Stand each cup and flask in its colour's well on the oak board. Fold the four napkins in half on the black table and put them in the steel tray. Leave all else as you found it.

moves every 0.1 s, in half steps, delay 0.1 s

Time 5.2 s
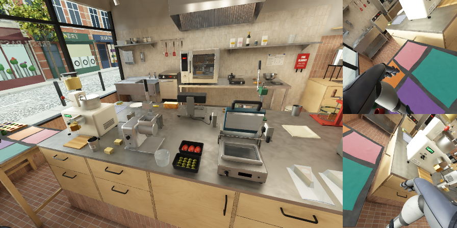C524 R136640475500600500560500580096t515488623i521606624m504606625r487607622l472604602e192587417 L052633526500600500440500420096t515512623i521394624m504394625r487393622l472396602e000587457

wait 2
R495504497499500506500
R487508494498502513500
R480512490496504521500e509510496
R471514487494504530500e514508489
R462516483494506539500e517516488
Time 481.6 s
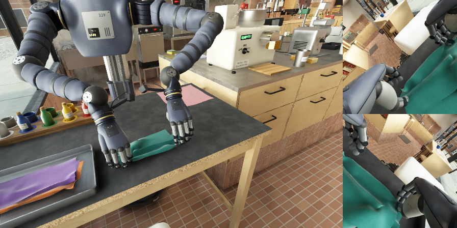C531 R457599350501600498557498418000t516541623i521555625m504555626r487550622l473552609e370535402 L499595374502600496478505597043t515482624i521424625m504424625r487423622l473421609e542511452

L496500518496500499500t500505500i500496500m500496500r500496500l500496500
L496500514
Li500498500
hold
hold
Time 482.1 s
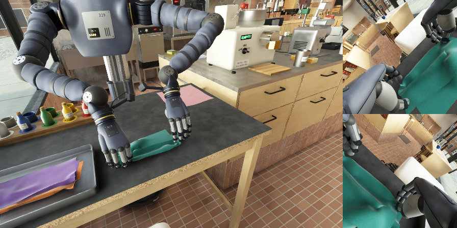C531 R457599350501600498557498418000t516541623i521555625m504555626r487550622l473552609e370535402 L498595377503600494478507597052t515487624i521420625m504420625r487420622l473418609e543512454

hold
L493502498
L486504496
L481508494e489504481
L480510492
L485510493
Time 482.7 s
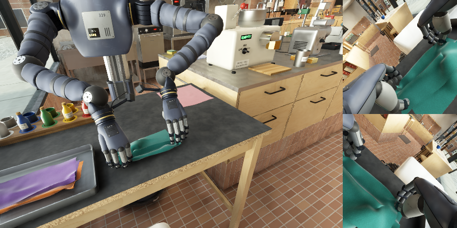C531 R457599350501600498557498418000t516541623i521555625m504555626r487550622l473552609e370535402 L494596376503600494478507597052t515487624i521420625m504420625r487420622l473417609e541513451

L492512496
L497512499
L498510501
L500508500
L500508500
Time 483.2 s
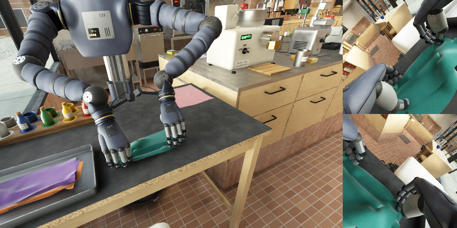C531 R457599350501600498557498418000t516541623i521555625m504555626r487550622l473552609e370535402 L493599375503600494478507597052t515487624i521420625m504420625r487420622l473418609e540515450

hold
hold
Lt501500500
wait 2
L498502501
L497502503
L494502506t501500501
L493500509
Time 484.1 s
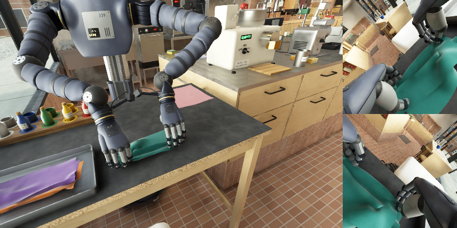C531 R457599350501600498557498418000t516541623i521555625m504555626r487550622l473552609e370535402 L493600376503600494478507597051t515486624i521420625m504420625r487420622l473418609e540515450

L493502511
L494502513t501502500
L492502513
L491502512t501503500
L491502512t501503500
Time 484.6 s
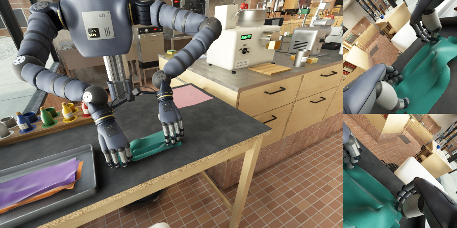C531 R457599350501600498557498418000t516541623i521555625m504555626r487550622l473552609e370535402 L491600379503600494478507597051t515485625i521420625m504420625r487420622l473418609e541516451

L493502511
L494502513t501503500
L492502513
L491502512
L493502511
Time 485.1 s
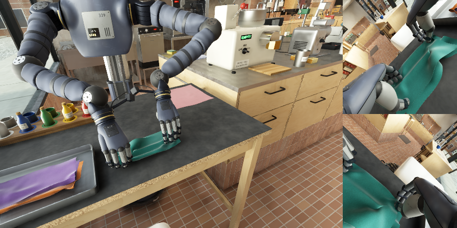C531 R457599350501600498557498418000t516541623i521555625m504555626r487550622l473552609e370535402 L489600382502600494478507597052t515486624i521420625m504420625r487420622l473417609e541517452

L493502511
L493502511
Le499498496
hold
hold
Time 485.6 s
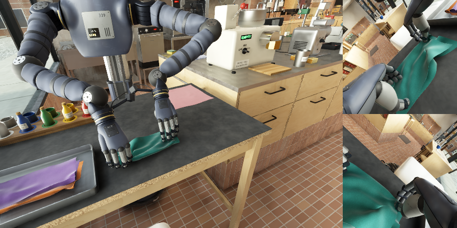C531 R457599350501600498557498418000t516541623i521555625m504555626r487550622l473552609e370535402 L487600385503600494478507597052t515487624i521420625m504420625r487420622l473418609e541517452

hold
L500494500
L500488500
L501482497
L503480497t499500500r500501500l500502500
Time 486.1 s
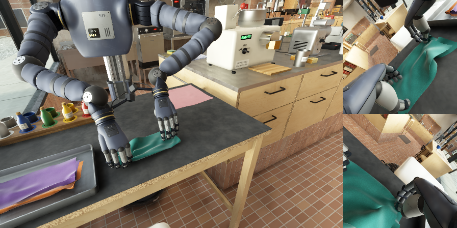C531 R457599350501600498557498418000t516541623i521555625m504555626r487550622l473552609e370535402 L487597385502600494478507597053t516488625i521420625m504420625r487420622l473418609e541516452

L507482491t499495500i500502500m500501500r500506500l500506500
L511486483t499496500i500503500m500502500r500502500l500502500
L515492478502500499500i500502500m500501500
L520498472503500501500t500493499i500504500m500503500r501500500l500500499
L519500470503500501500t500499500i500501500m500501500r500501500l500501500
